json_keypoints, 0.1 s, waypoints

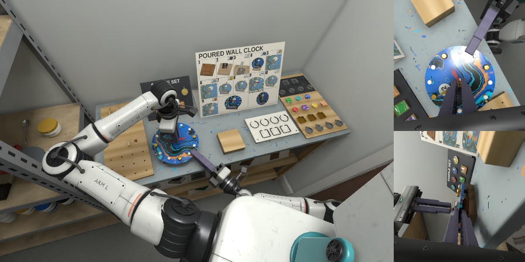R 336 309 42, 39 92 0, 0 0 -100, 6. L 356 398 83, 2 -8 -100, -97 -26 0, 10. Base. Camera 23 207 744, 51 16 -85, 36 -93 4
{"right": {"points": [289.1, 198.9, 42.3, 336.0, 309.4, 55.4, 336.0, 309.4, 29.6]}, "left": {"points": [353.0, 407.2, 202.6, 341.4, 393.9, 82.9, 370.5, 401.7, 83.0]}, "base": [0.0, 0.0, 0.000]}

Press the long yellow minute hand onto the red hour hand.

{"right": {"points": [290.5, 198.4, 42.0, 335.9, 309.4, 52.3, 336.0, 309.5, 32.3]}, "left": {"points": [352.7, 406.7, 195.1, 345.8, 394.3, 75.5, 365.2, 399.5, 75.5]}}
